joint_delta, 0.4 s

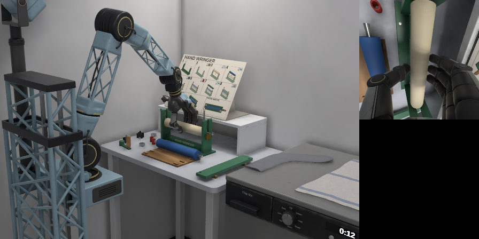R joints 18 15 27 116 -18 32 21, 696 44 109, 35 -1 -94, 94 -1 35, 42, tips 0 -34 176, 30 32 178, 0 31 178, -30 31 178. Torso joints 288. Camera -938 -1503 754, 69 67 -26, 70 -72 0

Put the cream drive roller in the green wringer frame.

R500500499501499500501516t500492500i500508500m500508500r500508500
